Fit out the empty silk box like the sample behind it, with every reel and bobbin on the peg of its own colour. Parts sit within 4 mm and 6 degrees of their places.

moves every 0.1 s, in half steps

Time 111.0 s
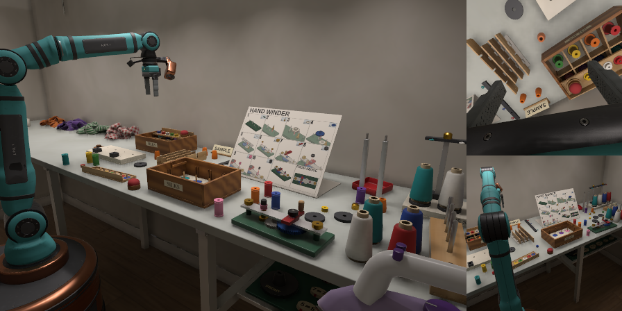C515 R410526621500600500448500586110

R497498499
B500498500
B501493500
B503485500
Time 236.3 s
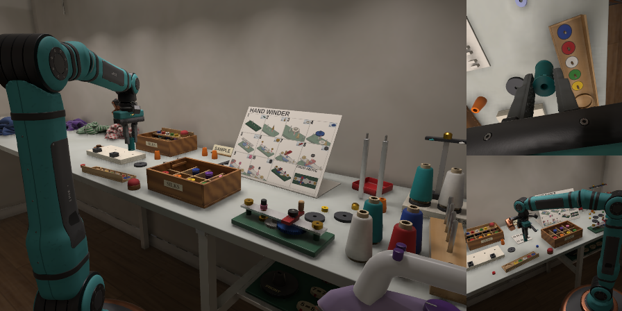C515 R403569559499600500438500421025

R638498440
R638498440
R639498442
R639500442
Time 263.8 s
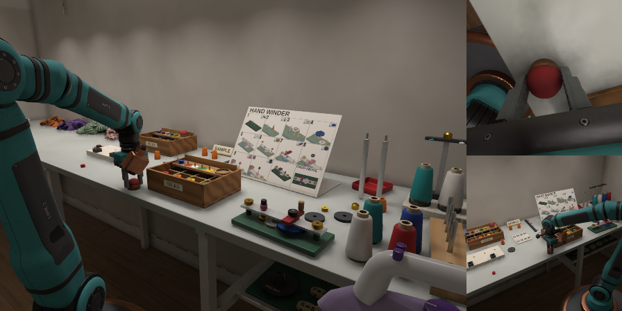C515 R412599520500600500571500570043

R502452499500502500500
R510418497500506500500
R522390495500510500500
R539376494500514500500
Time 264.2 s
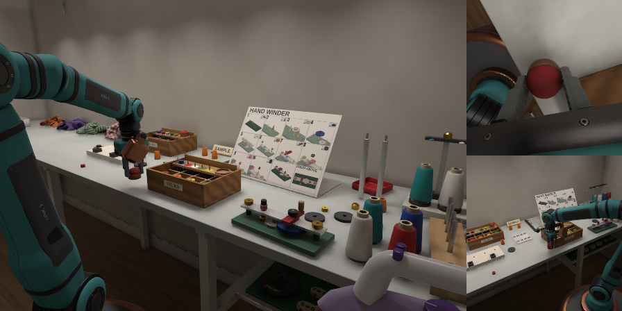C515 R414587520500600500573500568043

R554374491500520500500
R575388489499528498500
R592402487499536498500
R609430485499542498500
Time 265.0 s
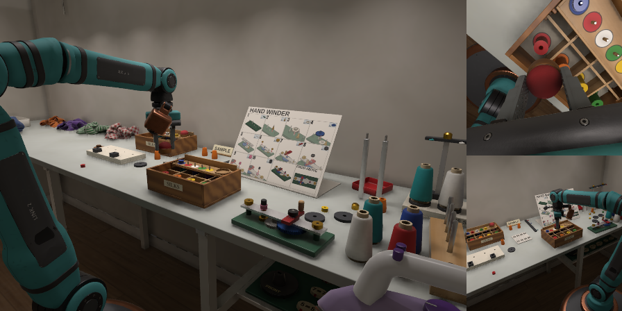C515 R446565515499600500595501532043

R627500481499550498500
R630504482499550498500
R630504482501548497500
R630508482499548498500
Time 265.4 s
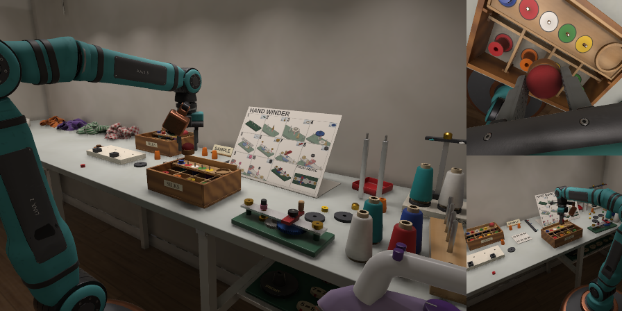C515 R467565513499600500600501506043

R627510481499548498500
R625516482499548498500
R621520482499548498500
R600524485499540498500
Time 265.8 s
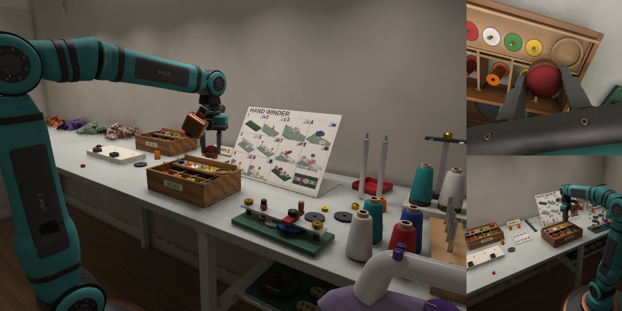C515 R487567510499600500598501479043

R574528487499530498500
R541520493
hold
R505502497
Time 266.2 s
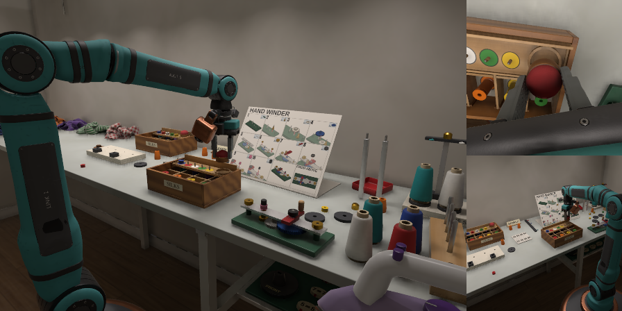C515 R494571509500600500595500470043

hold
hold
hold
R498516501
R498532501
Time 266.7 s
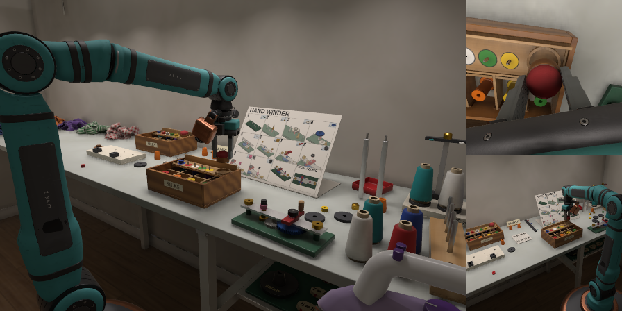C515 R494571509500600500595500470043

R497544499
R497542499
R499534498
R499524498
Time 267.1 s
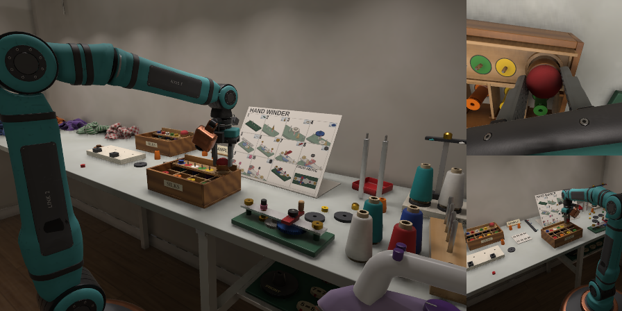C515 R494578509500600500595500470043

R499518498
R499512498
R499508498
hold
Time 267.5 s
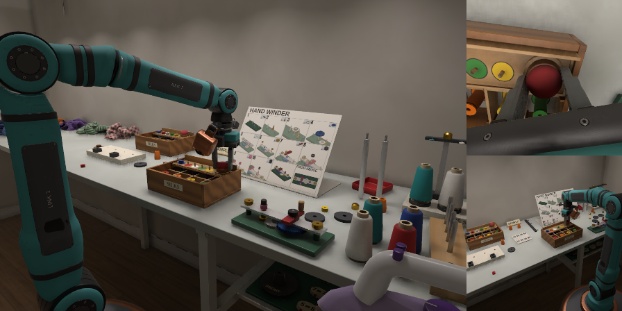C515 R494581509500600500595500470043

hold
hold
R497498499500500500511
hold
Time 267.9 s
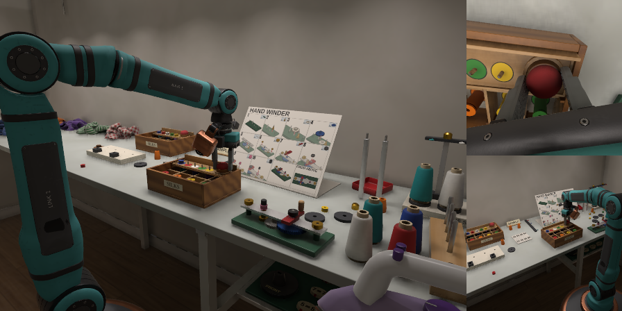C515 R494581509500600500595500470053

hold
hold
R499486498
R499462498
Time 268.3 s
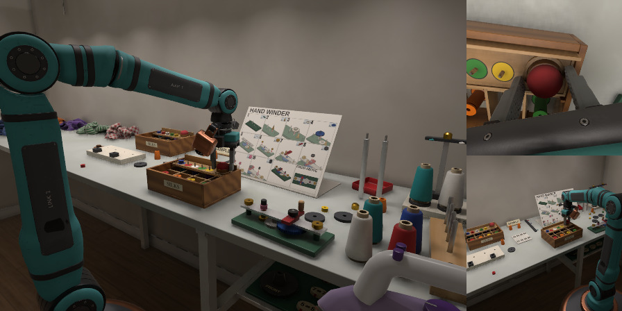C515 R494581509500600500595500470054

R510430493
R526400485
R553392471500498500500
R580400458500496500500
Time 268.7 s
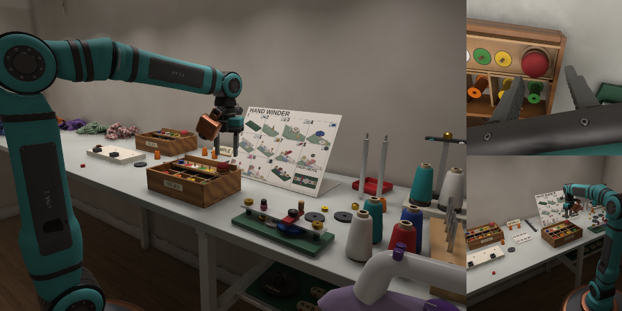C515 R499566506500600500595500470054

R601422447500494500484
R617446439500492500500
R626468434500492500500
R631484432500490500500
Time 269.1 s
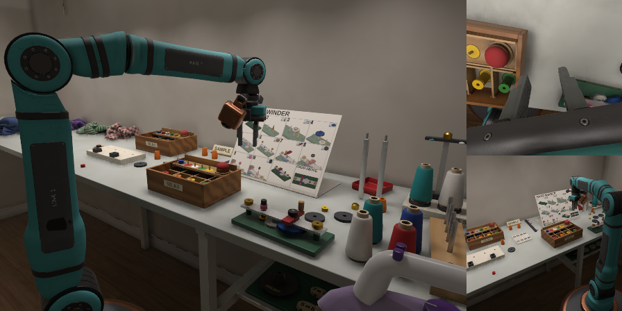C515 R518557497499600500597501474038

R633494431499492498500
R633500431499492498500
R631508432499492498500
R630518433499492498500
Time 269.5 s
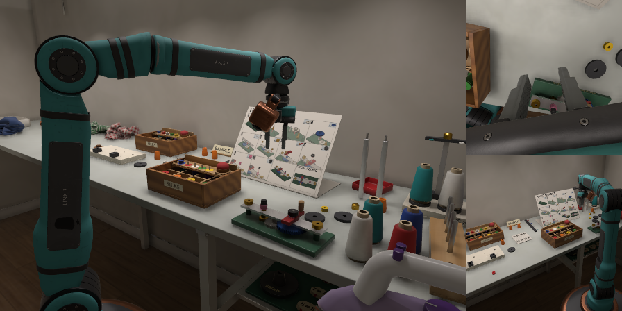C515 R539558486499600500598501479038

R628532434499492498500
R624546435499492498500
R617564439499492498500
R608578443499492498500
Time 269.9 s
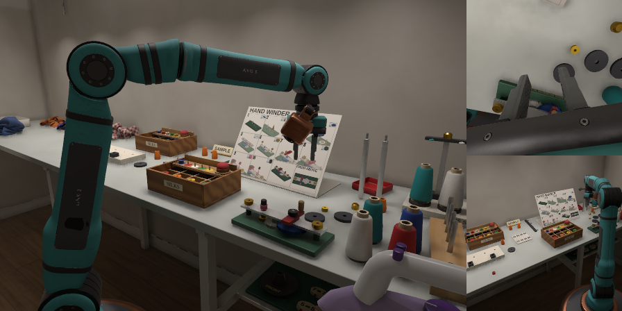C515 R559565476499600500599501483038

R594596451499494498500
R578610459
R556610469499496498500
R533596481
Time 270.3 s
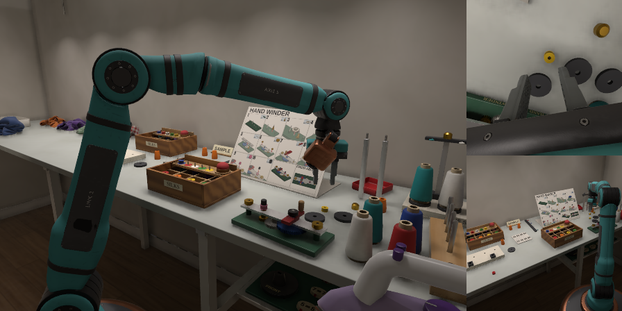C515 R572583469499600500599501486038

R515566490
R504536498
hold
hold
